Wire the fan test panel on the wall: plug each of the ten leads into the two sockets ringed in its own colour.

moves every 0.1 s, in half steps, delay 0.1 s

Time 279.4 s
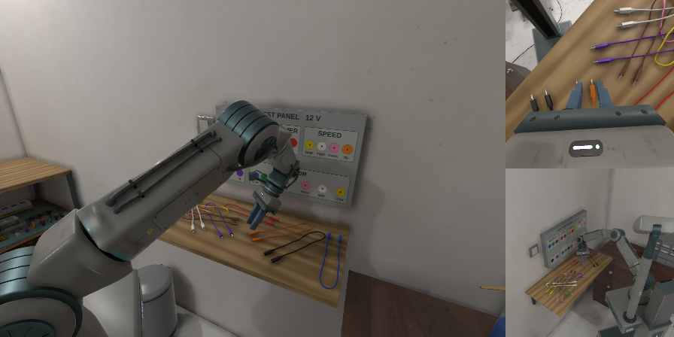C520 R502612420453586483467500594026e498522357

hold
R501498498502500501500
hold
hold
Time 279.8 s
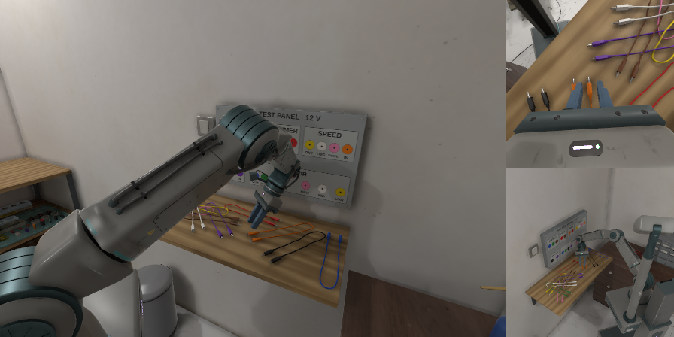C520 R502612421452586484467500594026e498524358

R503504499500498500500
R504508500
R504520500498496499500
R504530500
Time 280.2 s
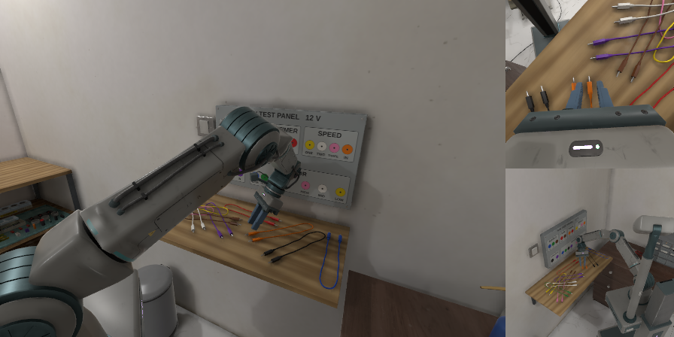C520 R503614421452586483466500594026e499525358

R504538500499498502500
R503536499
R501526498
R501514498
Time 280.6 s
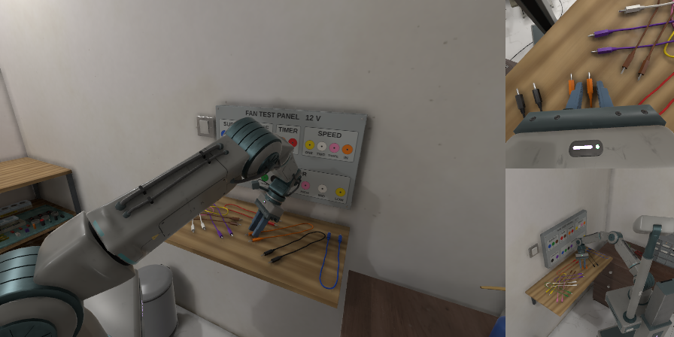C520 R504621421452586482465500594026e500529360

hold
hold
R500510500500500500474
hold
hold
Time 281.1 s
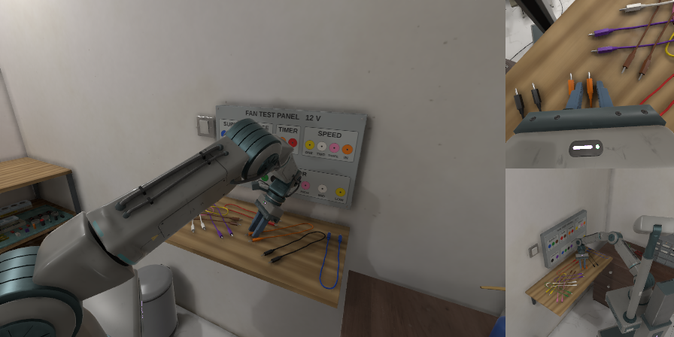C520 R504621420452586481465501594019e500530360

hold
hold
hold
R498502506503500499500
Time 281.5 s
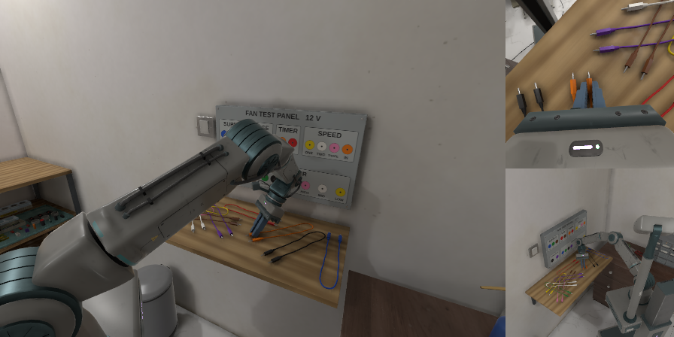C520 R504621420452586481465501594009e500530360

R496490505
R497458503
R500420500
R501388498
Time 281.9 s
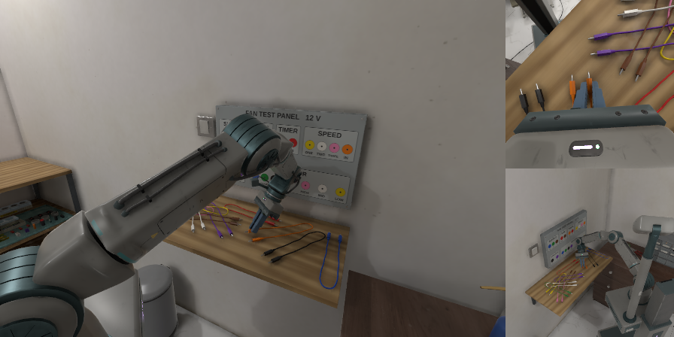C520 R503616421453586482465500593009e500528360

R501372498
R501362498
R501360498
R500360500
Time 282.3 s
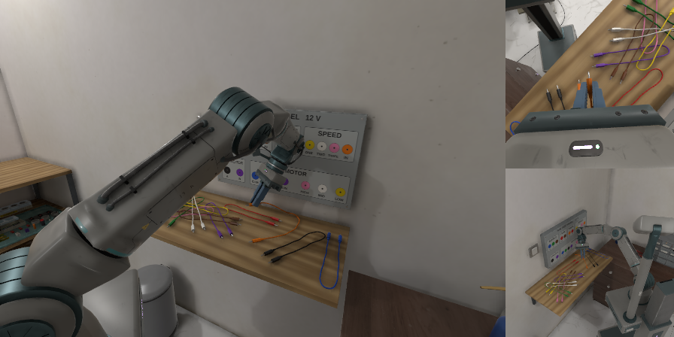C520 R504589420453586482465500594009e495516355

R503362499498506499500
R513376499495520492500
R527394498493536484500
R547428495492558476500
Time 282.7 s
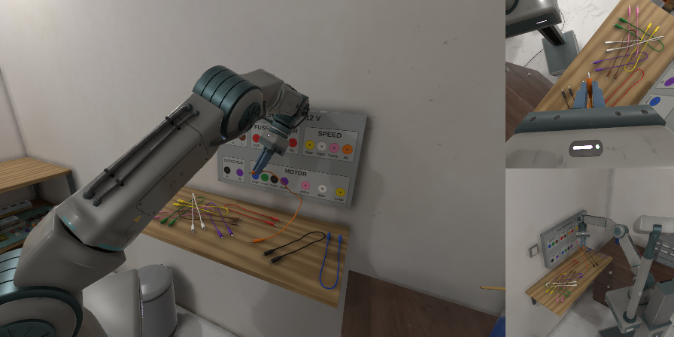C520 R506562420455588485474503597009e490508353

R565458493490576470500
R580480493492586471500
R586490493496590473500
R590494490501592477500
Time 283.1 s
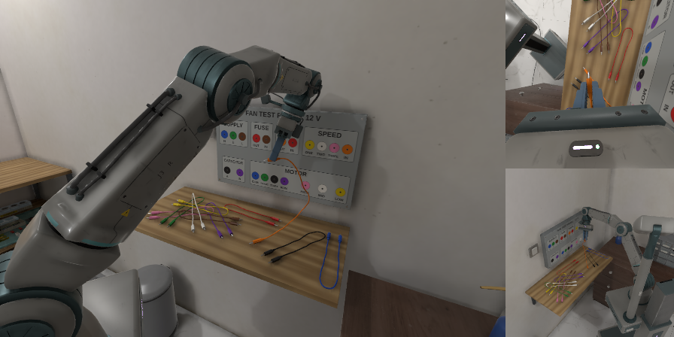C520 R520553419470595501529509595009e487501348

R592492489505594481500
R594490489510594485500
R594490489513594488500
R593490487518594492500
